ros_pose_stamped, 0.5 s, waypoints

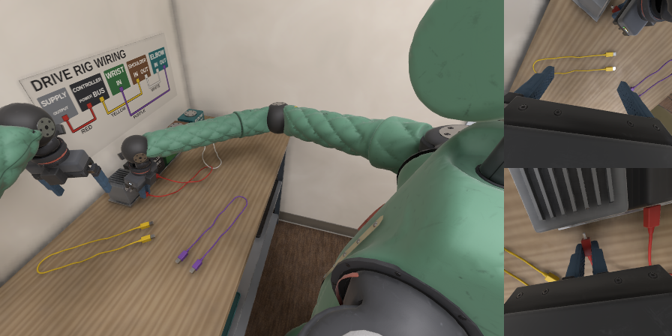R 835 144 865, 19 8 -98, 41 -91 1, 13. L 757 301 1053, 13 -12 -98, -68 -74 0, 110. Base. Camera 137 334 1485, 52 -57 -64, -74 -67 0
right_pose: {position: {x: 0.8349, y: 0.1436, z: 0.8654}, orientation: {x: -0.972, y: -0.211, z: -0.102, w: 0.019}}
right_gripper: {position: 0.0130}
left_pose: {position: {x: 0.7574, y: 0.3013, z: 1.0525}, orientation: {x: 0.928, y: -0.362, z: 0.081, w: 0.033}}
left_gripper: {position: 0.1100}
base: {forward: 0.0000, left: 0.0000, turn_left: 0.000}

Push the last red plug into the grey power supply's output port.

right_pose: {position: {x: 0.8467, y: 0.1451, z: 0.8660}, orientation: {x: -0.972, y: -0.211, z: -0.103, w: 0.019}}
right_gripper: {position: 0.0000}
left_pose: {position: {x: 0.7573, y: 0.3012, z: 1.0526}, orientation: {x: 0.928, y: -0.362, z: 0.081, w: 0.032}}
